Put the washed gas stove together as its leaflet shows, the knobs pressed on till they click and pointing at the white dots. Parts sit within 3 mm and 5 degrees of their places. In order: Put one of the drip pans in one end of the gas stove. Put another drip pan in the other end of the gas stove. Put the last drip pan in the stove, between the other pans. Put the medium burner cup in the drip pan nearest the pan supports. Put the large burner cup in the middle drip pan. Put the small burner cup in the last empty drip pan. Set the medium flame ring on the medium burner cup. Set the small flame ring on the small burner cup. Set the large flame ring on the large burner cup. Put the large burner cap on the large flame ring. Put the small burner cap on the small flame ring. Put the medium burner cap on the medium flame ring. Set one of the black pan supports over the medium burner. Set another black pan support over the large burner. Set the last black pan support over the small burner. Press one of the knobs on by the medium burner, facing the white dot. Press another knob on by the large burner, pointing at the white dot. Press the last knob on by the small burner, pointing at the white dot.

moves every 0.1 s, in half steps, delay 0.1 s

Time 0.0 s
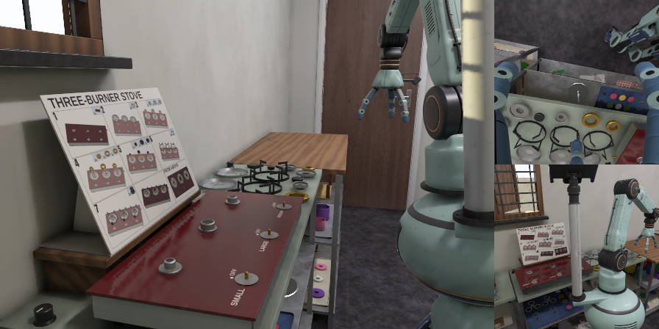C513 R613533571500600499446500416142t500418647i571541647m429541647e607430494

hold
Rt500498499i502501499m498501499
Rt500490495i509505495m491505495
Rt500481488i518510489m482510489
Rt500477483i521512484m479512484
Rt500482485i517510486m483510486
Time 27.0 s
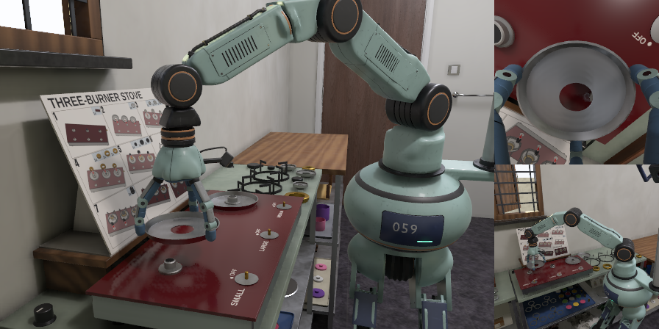C513 R470568416500600501484501401133t500424647i565536647m436536647e540477455

R490522455
R496524483
R497514497
R500504500
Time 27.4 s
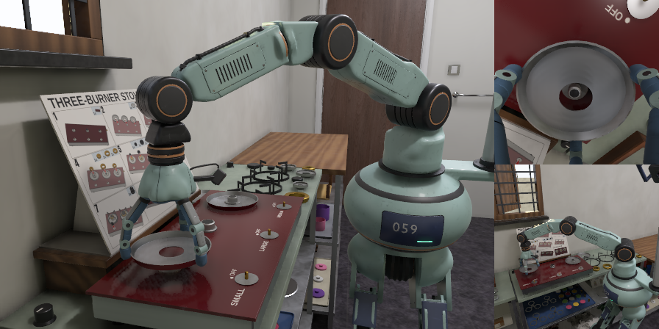C513 R468573408500600501484501401133t500424647i565536647m436536647e538484451

hold
hold
R499500502
R497504503
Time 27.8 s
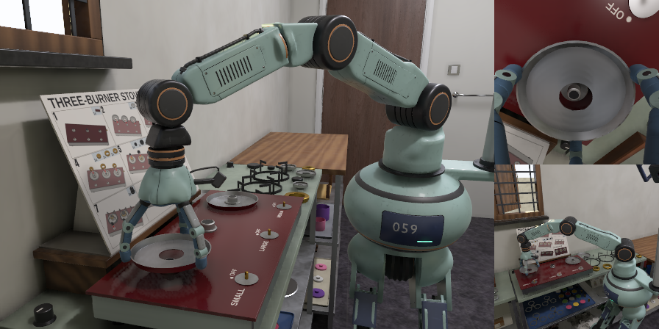C513 R468573408500600500484500401133t500424647i565536647m436536647e539484451

R495506502
R496508500
R497508501
R499510502
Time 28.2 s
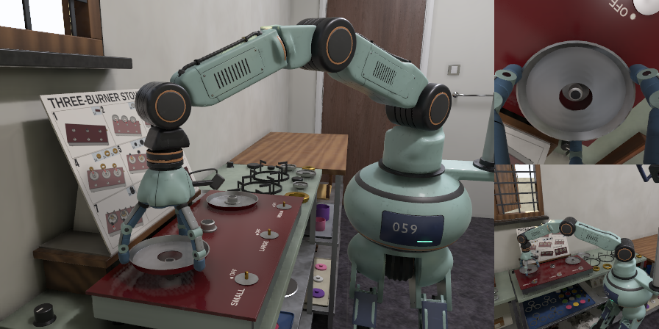C513 R468575408500600500484500401133t500424647i565536647m436536647e538485452

R499510502
R500510500
R500510500
R500512500
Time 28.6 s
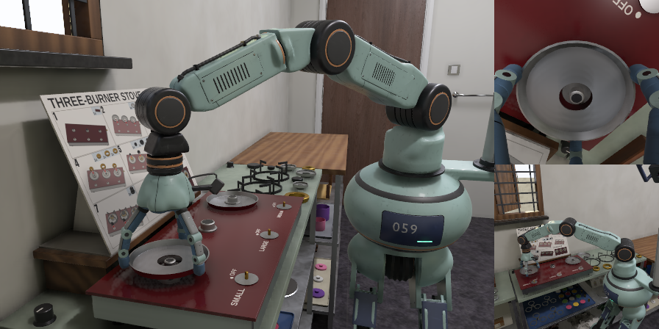C513 R467577408500600500484500401133t500424647i565536647m436536647e537486451

R500512500
R500510500
R500508500
R500508500
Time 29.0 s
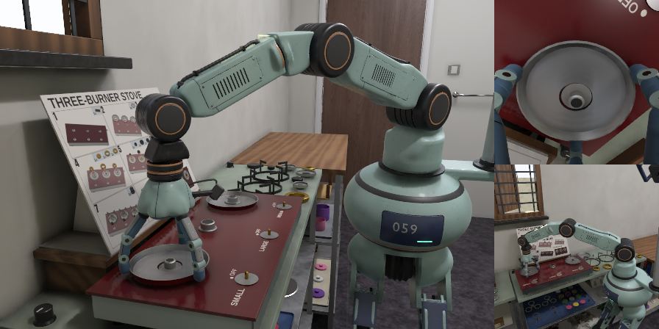C513 R467579408500600500484500401133t500424647i565536647m436536647e537487451

R500506500t500511503i488492503m513490503
Rt500504501i496497501m504497501
Rt500499500i501501500m499501500
Rt500497500i503502500m497502500
Rt500495500i504502500m496503500
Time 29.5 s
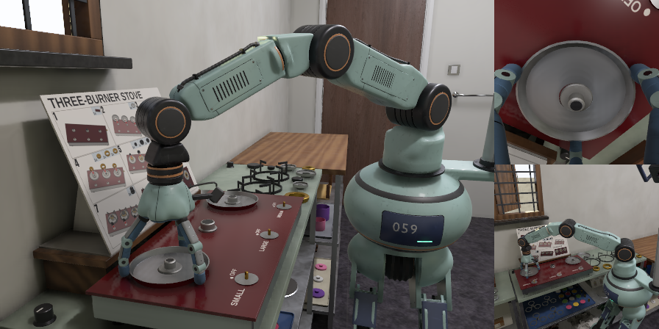C513 R467580408500600501484500401139t500421647i567538647m433537647e537488451

Rt500493499i506504499m493505500
Rt500496499i504503499m495504499
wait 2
Ri500501500
hold
